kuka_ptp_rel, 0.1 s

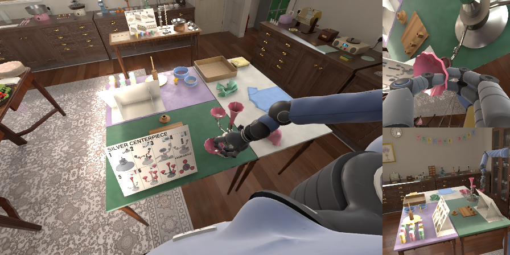R joints 91 90 -123 139 -36 -22 -105, 471 -374 180, 36 34 -87, -59 -63 -50, 0, tips 0 -12 158, 15 7 160, -15 7 160. Torso joints 847. Base. Head -24 49. Camera 122 -67 881, 60 -25 -76, -41 -91 -2

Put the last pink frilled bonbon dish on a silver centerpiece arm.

PTP_REL {A1 0.04, A2 -0.06, A3 0.17, A4 -0.21, A5 -0.33, A6 0.12, A7 0.05}
SET_thumb({thumb_x 0.0, thumb_y 0.0, thumb_z 1.2})
